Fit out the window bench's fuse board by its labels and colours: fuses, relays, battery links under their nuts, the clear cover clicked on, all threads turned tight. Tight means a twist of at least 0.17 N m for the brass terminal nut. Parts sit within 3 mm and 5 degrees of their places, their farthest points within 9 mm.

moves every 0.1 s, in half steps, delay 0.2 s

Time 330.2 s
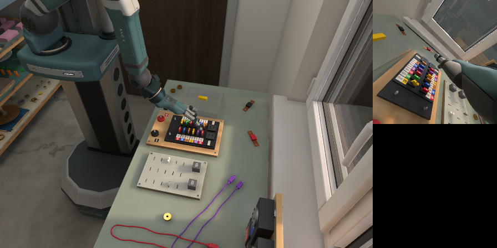C547 R494689427508600497593491465004t560601576i525611613m504629617e447553441

Rt504497502m500492496
Rt502498501
Ri500487493m500485492
R503500503500500496500i500487493
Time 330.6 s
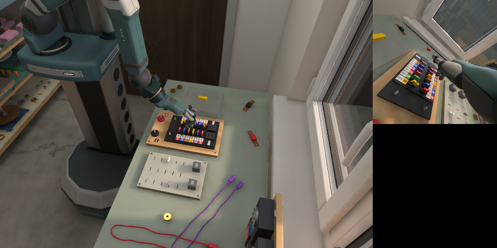C547 R494689427508600497593491465000t564597579i523581605m505585612e447553441

R503502508497498492500i500487492m500487492
R504504511494496489500i500490491m500489490
R504504511494496484500i500491491m500490490
R505504513494498484500i500492490m501491489
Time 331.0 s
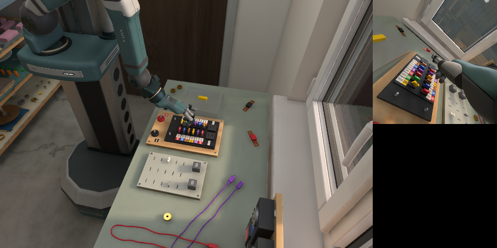C547 R495689428511599496593488465000t564596580i523568597m505570604e447553442

R505504513496498485500i500494490m501493489
R505506513496498485500i500494490m500493489
R505506513494496484500i500494489m500493488
R505504513494496484500i500494489m500493488
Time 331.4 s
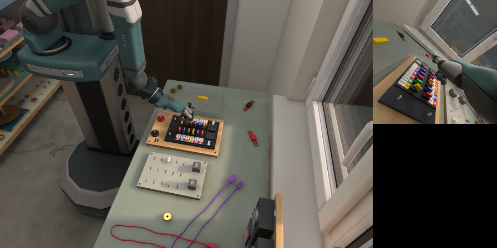C547 R496690430522597492592477468000t564596580i523557585m505559590e450558442

R505504513495496482500i500495489m500494488
R505504513496498483500i499500500m500501500
R505504513496496485500t499501500i500500499m500500499
R505504513494496484500t497501500i500500498m500500498
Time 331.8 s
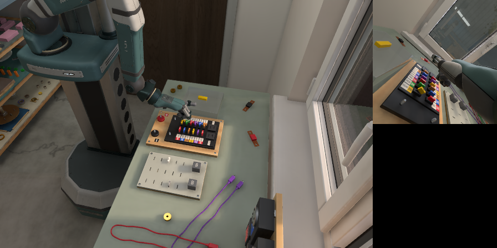C547 R498691433534593489589464472000t564596580i523550571m505550575e454563443

R505504513495496482500t496502499i501500496m500499496
R505504513496498483500i500500495m500500494
R505504513496496483500t495502499i500500495m500500494
R504504515496496483500t495502499i500500495m500500494
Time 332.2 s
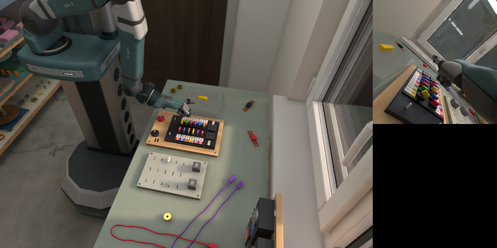C547 R500691435545588486585453475000t562597579i522550569m505550572e458570444

R505504513496496485500i501501495m500501494
R504504511497498488500t497501499i501501495m500501494
R502504510499498488500i500501495m500501494
R501506507499498493500t498501500i500502495m500501494
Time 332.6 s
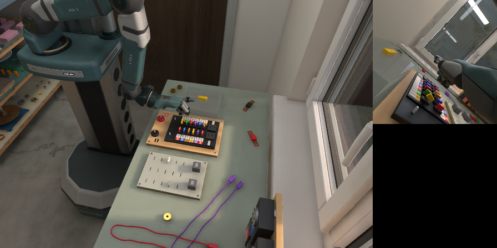C547 R501692438555582485579443479000t557599578i523550563m505550565e460577445

R501510503i500502495m500502494
R500516500i500502495m500502494
R498522499m500502494
R498524499m500502494
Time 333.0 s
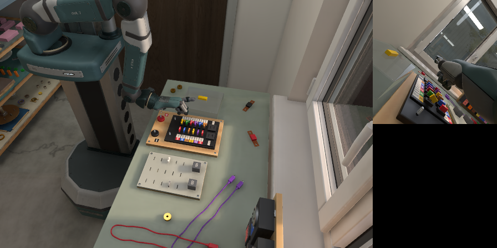C547 R502693439560579485576438480000t554600578i523549559m505549561e462582446

R500518500i501503497m500503494
R500510500m500503495
hold
hold
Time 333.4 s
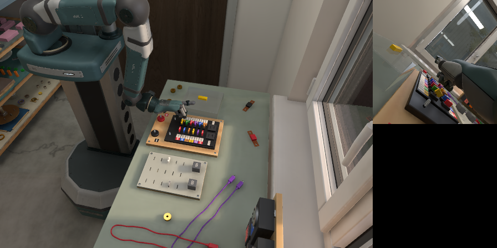C547 R502698439560579485576438480000t554600578i523547557m505546556e463587445

R498506499
R498512499
R500514500
R500514500
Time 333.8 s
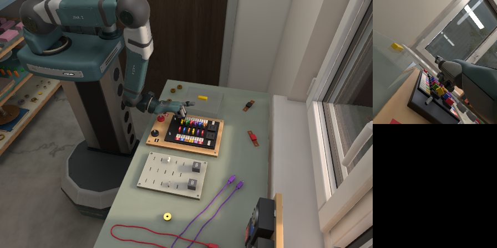C547 R501699439560579485576438480000t554600578i523547556m505546554e463588445

R499512502
R497512501
R497518501
R497524501
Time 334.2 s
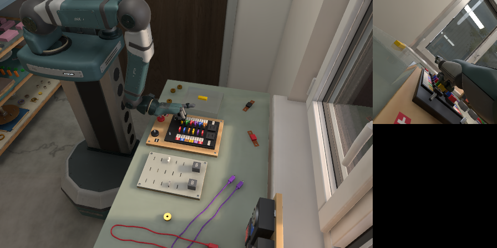C547 R502701439560579484576438481000t554600578i523547556m505546554e463590445

R497530501
R497534501
R497530501
R499528502
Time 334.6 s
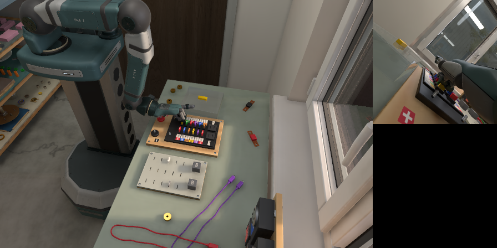C547 R501703439560578484576438481000t554600578i523547556m505546555e464592445

R502516501
R504502500
R506490501
R505478502
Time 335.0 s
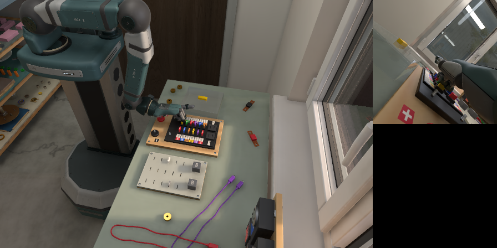C547 R501703439559579484577439481000t554600578i523547556m505546555e464592445

R504472502502500501500
R503474499502500505500
R502476501504500515500
R499476502507500525500
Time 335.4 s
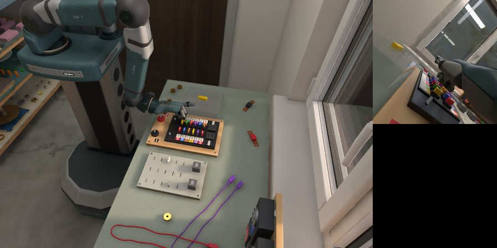C547 R502698439558580485577440480000t554600578i523547556m505546554e463587445

R497476501508500532500
R496478500508500532500
R496478500508500532500
R495478502508500532500
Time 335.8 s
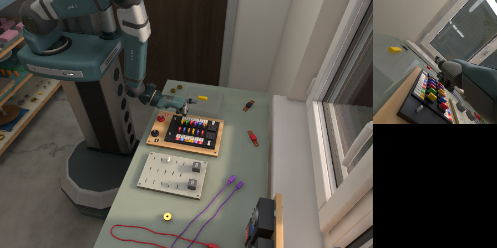C547 R501694439543590489587456478000t554600578i523547556m505546554e459573446

R495478502508500532500
R495480502508500532500
R496482500508500527500
R497486501506500520500
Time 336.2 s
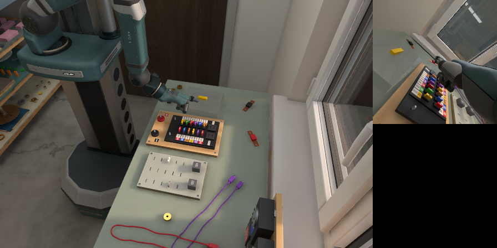C547 R499690440521598494595478476000t554600578i523547556m505546554e453558448

R498492499503500512500
hold
R500500500500500500500
hold
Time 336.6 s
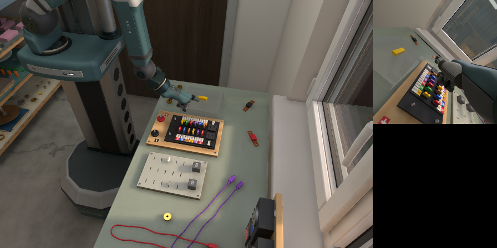C547 R498687440508600498596492475000t554600578i523547556m505546554e448551449

hold
Ri500502495m500503495
Rt509492506i499492502
Rt518470521i498485529m501500501
Rt508437539i497504561m501498512
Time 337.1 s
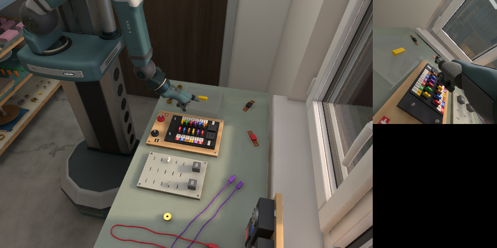C547 R498687440508600498596491475000t554600578i523546554m505545552e448551449

Rt472411541i495550567m501498517
Rt445415525i495570541m500499516
Ri495554511
Rt476479499i498524498m500500506
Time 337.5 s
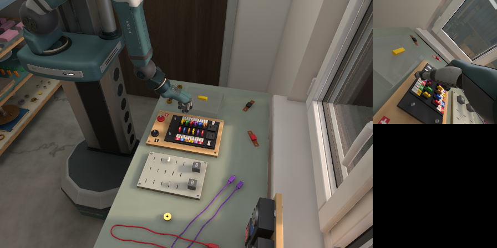C547 R498687440508600498596491475009t555528622i519563624m506542564e448551449

Rt492490497i499510498m500501505
Rt497495498i500506498
hold
hold
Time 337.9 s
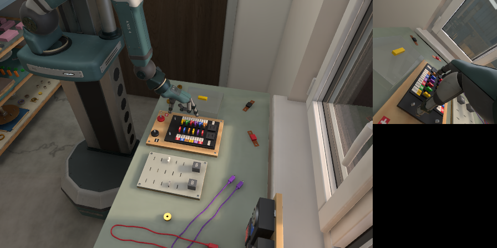C547 R498687440508600498596491475067t517491624i516604624m506543573e448551449

hold
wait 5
R512498499t500506502i500497501
R527496499500498500500t500518502i500489500
R551494498
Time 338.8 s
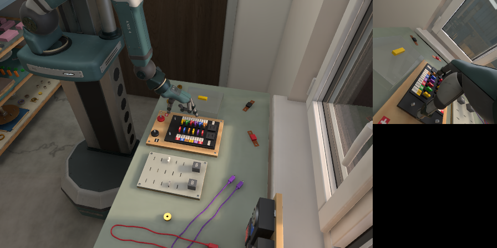C547 R498687440508600498596491475070t515488623i516602625m506544574e448551449

R571492496500496500500t500513500i500491499
R580490496t500510499i500490499
R579490495500498500500t500512500i500488500
R560492498t500512500i500487500
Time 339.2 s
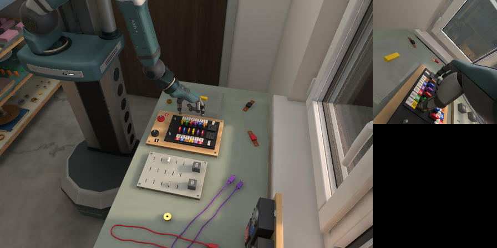C547 R508686439508600498597492477047t515505625i516590625m506544574e449552450

R538496499t500513499i500489499m500500499
R518496499499498497500t500501500i500497500m500500501
Rt500501500i500499500m500500501
R499500502500500500500t501514497i501484497m500500499
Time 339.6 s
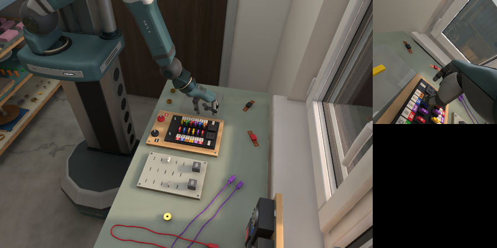C547 R522685439508600498597492478026t515518624i516575625m506544574e451555451

Rt499500500i499500500m500500499
R500500500t499498501m501500500
Rm500500501 B501500500
B507500500
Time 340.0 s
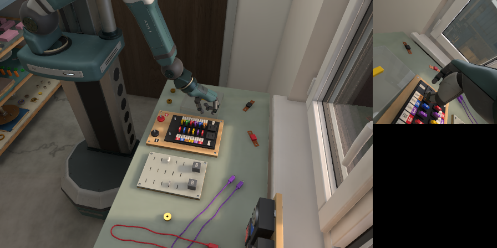C547 R522685439508600498597491478013t516527623i516566624m506543573e451555451

B519500500
B534500500
B546500500
B555500500
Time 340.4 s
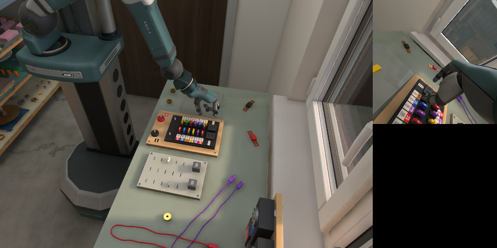C547 R522685436508600498597491478024t514519625i515574625m506543574e451555447

B560500500
B562500500
B559500499
B554500499
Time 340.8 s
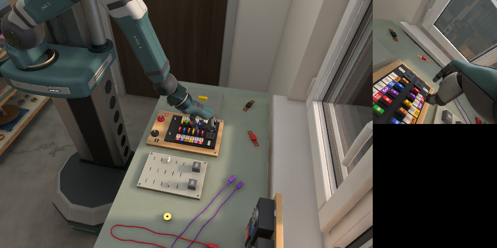C547 R517685414508600498597491478024t514519625i515574625m506543574e446555425

B546500500
B534500500
B521500500
hold
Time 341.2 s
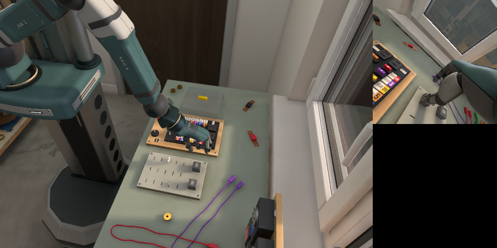C547 R511685390508600498597491478024t514519625i515574625m506543574e441555403

hold
hold
hold
hold
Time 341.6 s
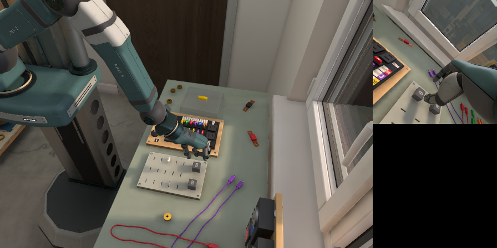C547 R510685385508600498597491478024t514519625i515574625m506543574e440555397

hold
R502508501500500504500
R502518501502500510500
R502528501503500512500
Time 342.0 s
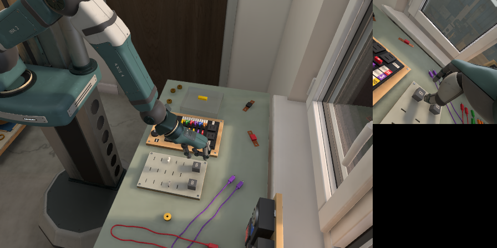C547 R510685385508600498597491478024t514519625i515574625m506543574e440555397

R502534501502500510500
R500534500
R500532500501500503500
R500530500
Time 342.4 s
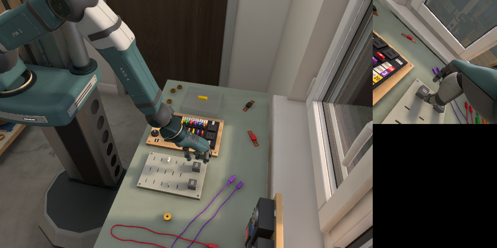C547 R511690386501600500598499478024t514519625i515574625m506543574e442559397

R500528500
R498524499
R500516500
R500508500
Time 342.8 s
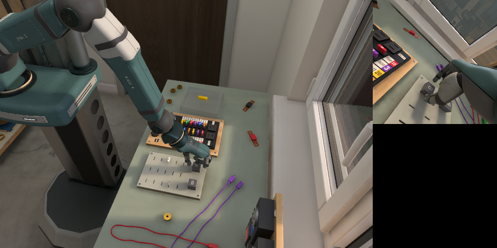C547 R510698386499600500598501478024t514519625i515574625m506543574e445566396

hold
hold
Rt500508499i500496500
hold
Ri500496500
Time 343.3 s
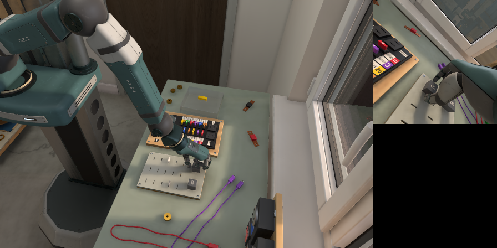C547 R511699386500600500598500478024t514519625i515574625m506543574e446567396

Rt501504500i500496500
Rt501498500i500496500
R500500500i500496500
Ri500496500
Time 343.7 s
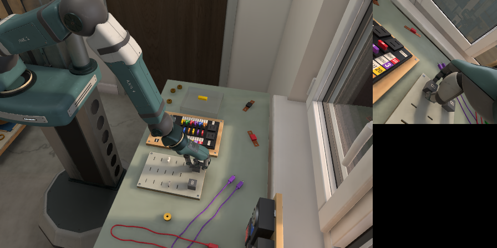C547 R510699386500600500598500478015t515526624i515570625m506543574e446567396

Ri500496500
Ri500496500
Ri500495500
Rt500503499i500497499
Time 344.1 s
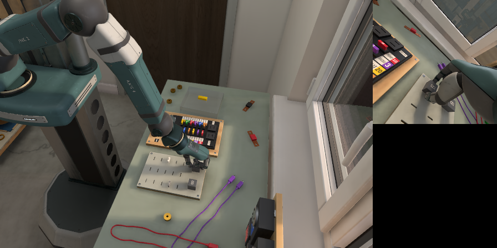C547 R511699386500600500598500478016t515524624i515566625m506543574e446567396

Rt500508499i501494498m500500497
Rt501511498i502491497
Rm500500497
Ri501490497m500500497
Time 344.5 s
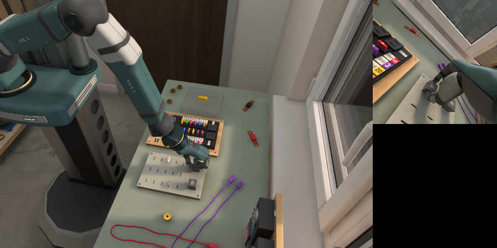C547 R511699386500600500598500478014t515525624i515564625m506544573e446567396

Rm500500497
Rm500500497
Rt501513497i502487496m500500497
R500492500t502524492i504477491m500500497
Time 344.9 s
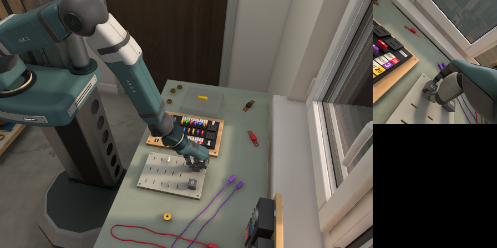C547 R511699386500600500598500478013t515526624i515564625m506544569e446567396

R499484502t503534487i506468485m500500497
R497466501i506468485m500500497
R501452498t503534486i506467484
R515442496t504534486m500501498
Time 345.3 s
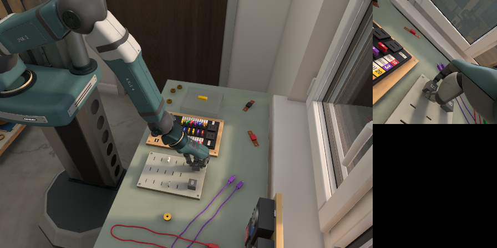C547 R510697386500600500598500478011t515527624i515563625m506544566e445565396

R528442497
R529456498
R521474496
R512488497
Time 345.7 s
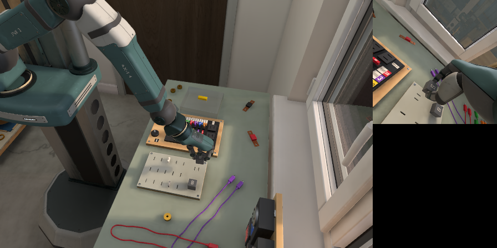C547 R514685385500600500598500478012t515527624i516563625m506545563e441558397

hold
hold
hold
B496500500
B486500500
